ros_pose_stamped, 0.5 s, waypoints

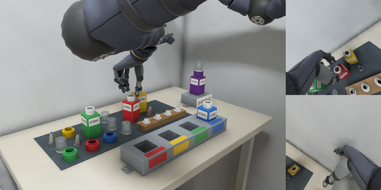R 681 -190 314, 0 0 -100, 100 0 0, 96, tips 15 -12 123, 21 106 124, 4 106 125, -13 107 122, -28 104 102. L 601 -10 110, 0 0 -100, -100 0 0, 41, tips 15 -19 124, 24 -75 126, 7 -75 125, -10 -40 66, -21 -40 59. Camera 21 504 374, 67 -66 -34, -70 -72 0
right_pose: {position: {x: 0.6807, y: -0.1899, z: 0.3138}, orientation: {x: -0.707, y: -0.707, z: 0.000, w: 0.000}}
right_gripper: {position: 0.0960}
right_thumb: {thumb_x: 0.0149, thumb_y: -0.0121, thumb_z: 0.1231}
right_index: {index_x: 0.0211, index_y: 0.1057, index_z: 0.1242}
right_middle: {middle_x: 0.0040, middle_y: 0.1063, middle_z: 0.1253}
right_ring: {ring_x: -0.0125, ring_y: 0.1067, ring_z: 0.1216}
right_little: {little_x: -0.0281, little_y: 0.1044, little_z: 0.1022}
left_pose: {position: {x: 0.6009, y: -0.0102, z: 0.1098}, orientation: {x: 0.706, y: -0.708, z: -0.002, w: 0.000}}
left_gripper: {position: 0.0411}
left_thumb: {thumb_x: 0.0147, thumb_y: -0.0187, thumb_z: 0.1241}
left_index: {index_x: 0.0243, index_y: -0.0746, index_z: 0.1255}
left_middle: {middle_x: 0.0065, middle_y: -0.0749, middle_z: 0.1253}
left_ring: {ring_x: -0.0100, ring_y: -0.0402, ring_z: 0.0661}
left_little: {little_x: -0.0212, little_y: -0.0395, little_z: 0.0593}

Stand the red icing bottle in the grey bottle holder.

right_pose: {position: {x: 0.6806, y: -0.1900, z: 0.3139}, orientation: {x: -0.707, y: -0.707, z: 0.000, w: 0.000}}
left_pose: {position: {x: 0.6019, y: -0.0095, z: 0.0899}, orientation: {x: 0.706, y: -0.708, z: -0.002, w: 0.000}}
left_gripper: {position: 0.0249}
left_thumb: {thumb_x: 0.0148, thumb_y: -0.0254, thumb_z: 0.1241}
left_index: {index_x: 0.0236, index_y: -0.0650, index_z: 0.1256}
left_middle: {middle_x: 0.0065, middle_y: -0.0654, middle_z: 0.1253}
left_little: {little_x: -0.0209, little_y: -0.0395, little_z: 0.0595}
